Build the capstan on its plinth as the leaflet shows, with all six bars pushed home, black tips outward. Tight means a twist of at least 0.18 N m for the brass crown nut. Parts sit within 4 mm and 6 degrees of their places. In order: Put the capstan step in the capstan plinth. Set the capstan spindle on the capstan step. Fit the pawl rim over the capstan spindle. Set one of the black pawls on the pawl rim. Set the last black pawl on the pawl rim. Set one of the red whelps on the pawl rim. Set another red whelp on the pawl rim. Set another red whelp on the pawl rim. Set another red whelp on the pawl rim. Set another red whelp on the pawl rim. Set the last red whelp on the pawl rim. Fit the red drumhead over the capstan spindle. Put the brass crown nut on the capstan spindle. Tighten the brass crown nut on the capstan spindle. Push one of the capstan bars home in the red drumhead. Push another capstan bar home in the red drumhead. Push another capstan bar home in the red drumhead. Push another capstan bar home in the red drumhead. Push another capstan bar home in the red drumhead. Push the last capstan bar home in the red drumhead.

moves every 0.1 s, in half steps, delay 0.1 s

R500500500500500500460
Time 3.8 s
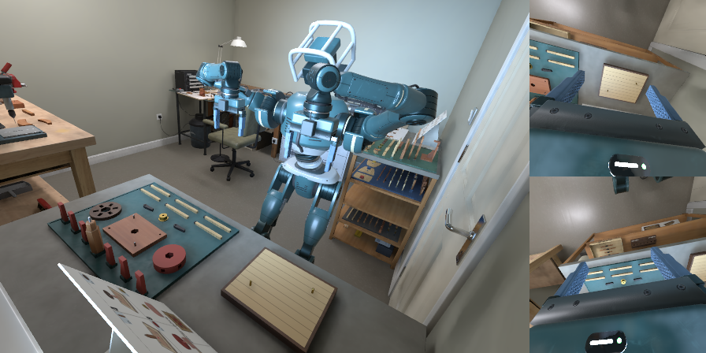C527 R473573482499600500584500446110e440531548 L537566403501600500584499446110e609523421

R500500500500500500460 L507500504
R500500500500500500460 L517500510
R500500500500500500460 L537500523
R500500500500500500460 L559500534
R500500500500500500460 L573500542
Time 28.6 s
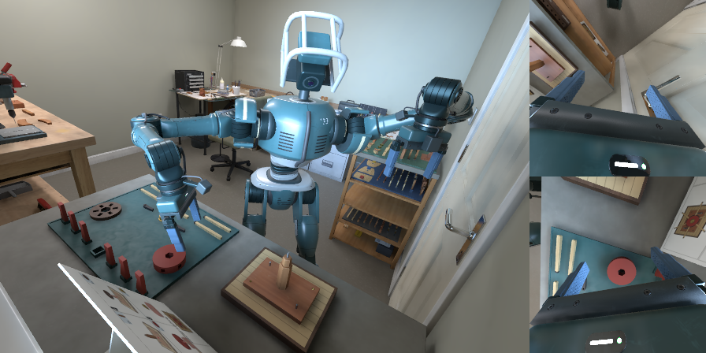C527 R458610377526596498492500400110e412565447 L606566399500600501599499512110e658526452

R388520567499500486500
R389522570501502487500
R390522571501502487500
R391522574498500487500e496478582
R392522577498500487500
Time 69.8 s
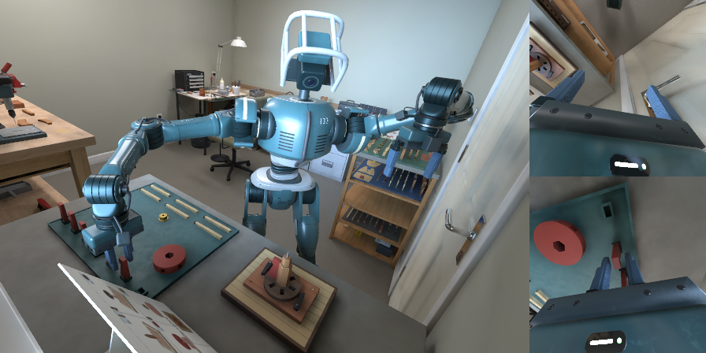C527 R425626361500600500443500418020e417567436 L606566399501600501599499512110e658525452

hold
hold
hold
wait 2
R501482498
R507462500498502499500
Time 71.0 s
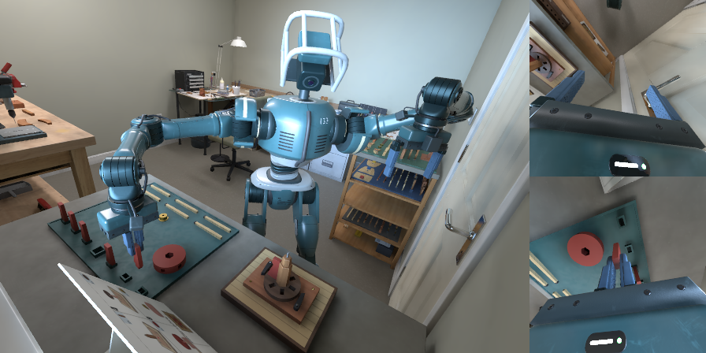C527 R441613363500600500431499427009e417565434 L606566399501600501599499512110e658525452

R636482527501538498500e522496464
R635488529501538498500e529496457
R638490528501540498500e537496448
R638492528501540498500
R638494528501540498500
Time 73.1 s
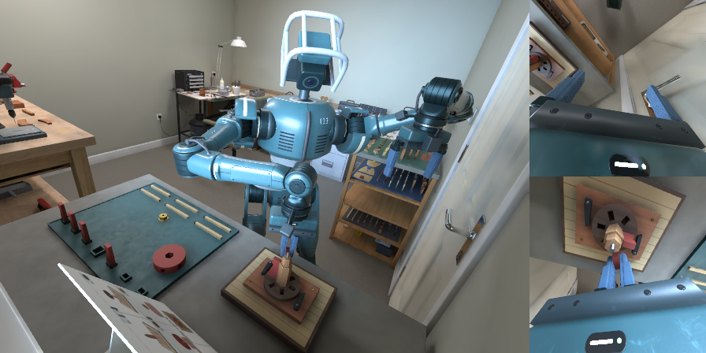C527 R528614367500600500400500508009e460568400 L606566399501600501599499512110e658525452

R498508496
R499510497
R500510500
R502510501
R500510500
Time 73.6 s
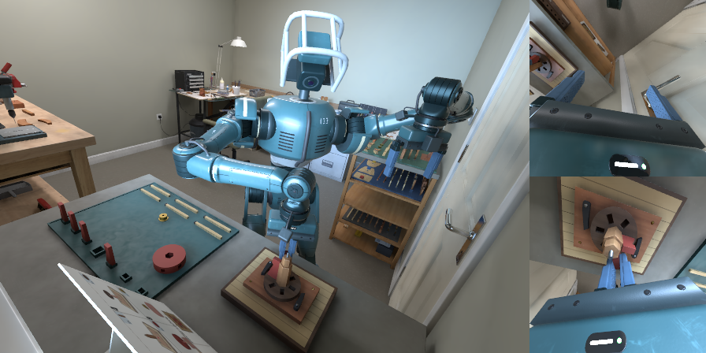C527 R527616366500600500400500508009e460569400 L606566399501600501599499512110e658525452

R500510500
R500510500
R500508500
hold
hold
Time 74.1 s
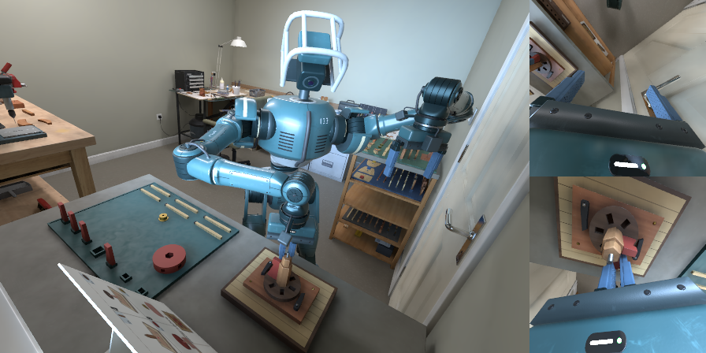C527 R527618366500600500400500508009e460570400 L606566399501600501599499512110e658525452

R500500500
hold
hold
R500500500500500500510
R500500500500500500506
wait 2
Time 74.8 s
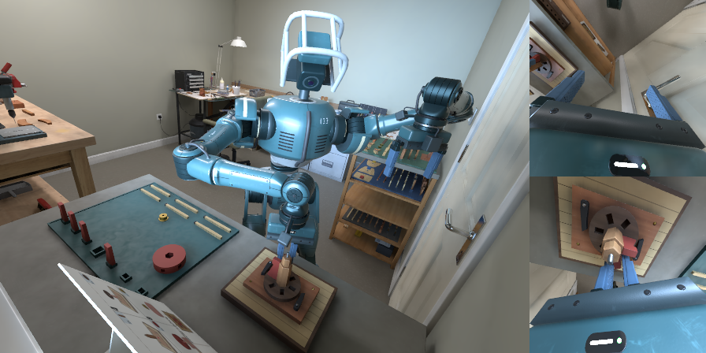C527 R527618366500600500400500508015e460570400 L606566399501600501599499512110e658525452

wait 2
R500482500
R500458500500502500500
R494420501
R489396503500506500500e494446499
R471398508500516500500e480442506 Le500500500
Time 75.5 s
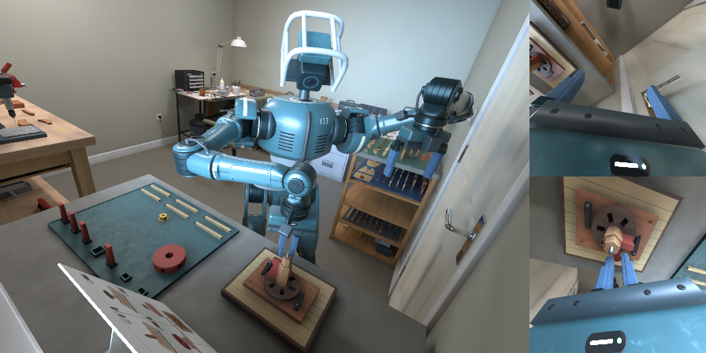C527 R527607366500600500400500510015e459563400 L606566399501600501599499512110e658525452

R455424517500526500511e462444516
R427464523500538500500e431466532
R405496528500548500500
R385518530502560501500
R375522531502566501500
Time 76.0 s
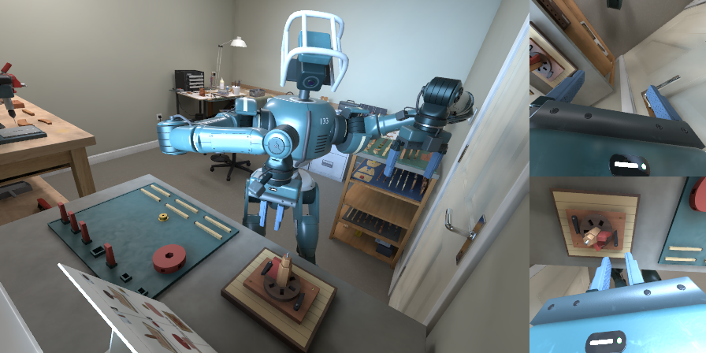C527 R509594372500600499409501541026e441556409 L606566399500600501599499512110e658525452

R368524527502568501500
R366522523502568501500
R365524518502568501500
R365524513502568501500
R365524506500568500500
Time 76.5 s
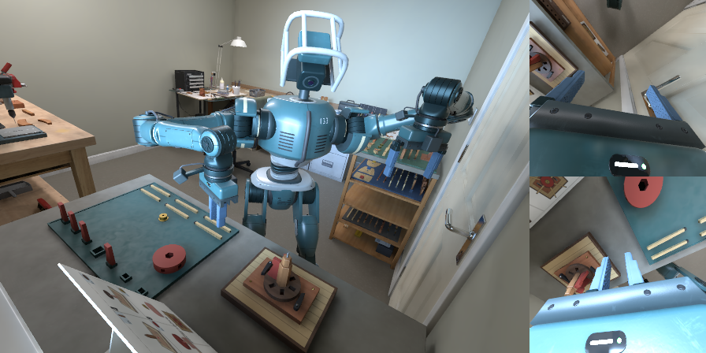C527 R474601377500600500449500586026e419560431 L606566399500600501599499512110e658525452

R365524501499568502500
R367524495501568503500
R367526491502566501500
R366528485500566500500
R368532482499566502500
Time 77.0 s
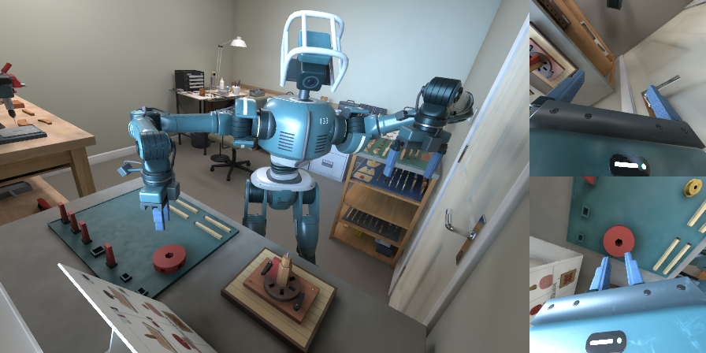C527 R439607376500600500509500600026e411562447 L606566399500600501599499512110e658525452

R374536479499564502500
R387538477499558502500
R418536480499542502500
R455530486499524502500
R484518492
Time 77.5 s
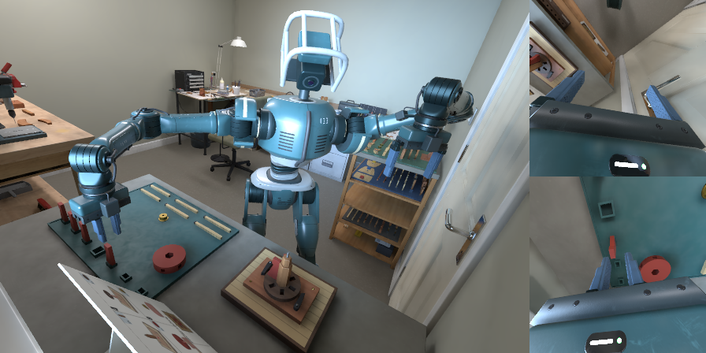C527 R411617371501600500555500584026e412563447 L606566399501600501599499512110e658525452

R495506497499502502500
hold
hold
R504514500500498500500
R506528501500496500500
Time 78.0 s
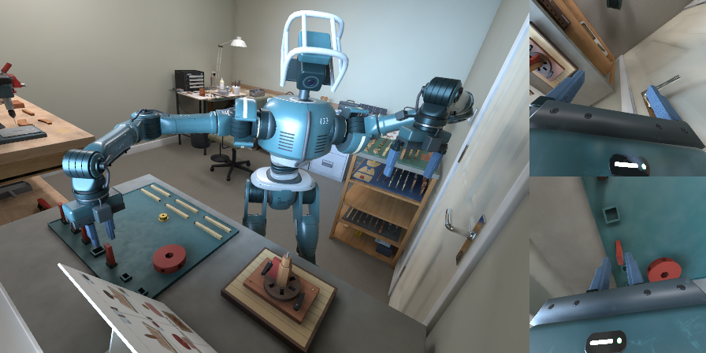C527 R410618371500600499557501582026e412564446 L606566399501600501599499512110e658525452

R503536502e498500499
R502532501e499498497
R500520500
hold
hold
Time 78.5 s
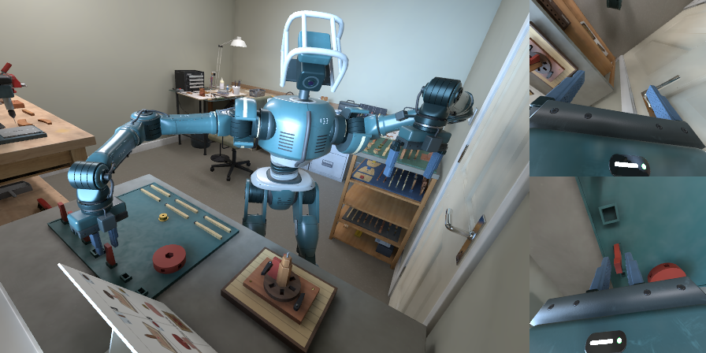C527 R411626371500600500555500583026e412564446 L606566399501600501599499512110e658525452

R500498500500500500474
hold
hold
hold
hold
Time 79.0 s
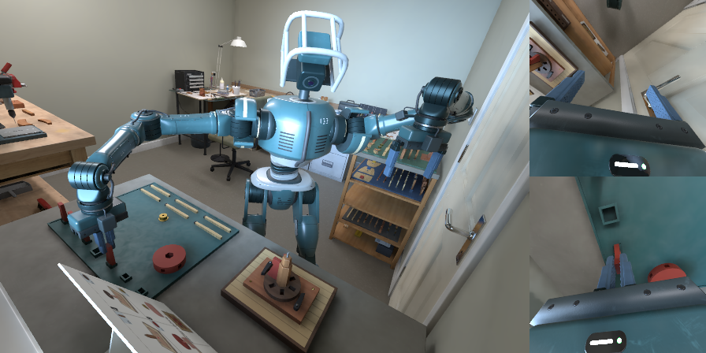C527 R411625371500600500555500583009e412564446 L606566399501600501599499512110e658525452

hold
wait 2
R500482500
R504462498500496500500
R526440492500486500500
R553432486502474501500
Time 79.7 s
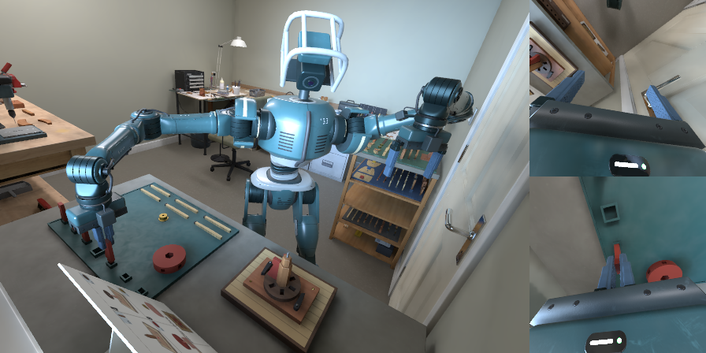C527 R413618370500600499552500586009e412563446 L606566399501600501599499512110e658525452

R584438474500458500500
R609452464501444498500
R622468455503436499500
R626478448501434498500
R624488447500434500500e547492423 Le500500500
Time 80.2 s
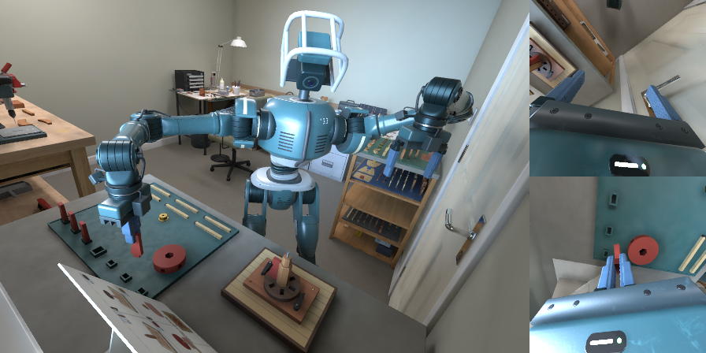C527 R440606361500600500505500600009e418562432 L606566399501600501599499512110e658525452

R622494446500434500500e556492421
R625498446498434499500e562492426
R623502449499436497500e570496425
R624502455500434500500
R628502459500434500500
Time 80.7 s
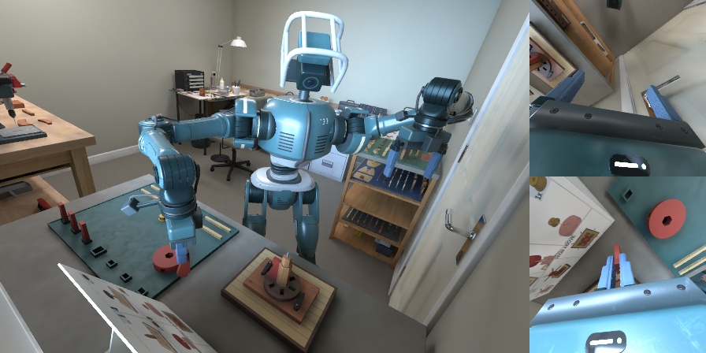C527 R473606348500600500447499585009e436560413 L606566399501600501599499512110e658526452

R632506469498434499500
R633508479498434499500
R632508492498434499500
R632510506501436498500
R625516518501438498500
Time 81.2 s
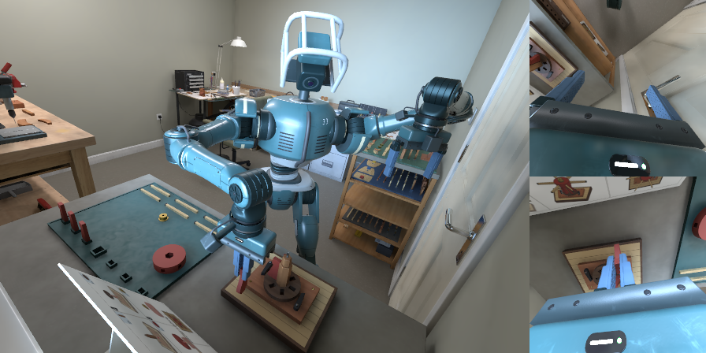C527 R508607344500600500408500540009e458561400 L606566399501600501599499512110e658526452

R613522527500442500500
R580524526498458499500
R548524518499476497500
R519514507501490498500
hold
